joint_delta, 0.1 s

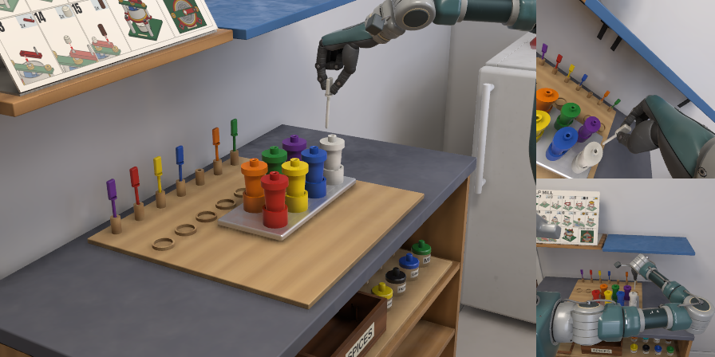R joints 67 78 -62 116 52 -56 47, 566 -314 216, 26 -1 -97, 97 -2 26, 0, tips 16 37 124, 16 56 125, 6 45 63, -10 43 56, -22 42 51. Torso joints 691. Base. Camera -54 961 613, 47 -79 -38, -86 -50 -2

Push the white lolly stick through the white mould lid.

R504497499504521482481500t501509497i501493498m500500500r500500500l500500500 B500500500
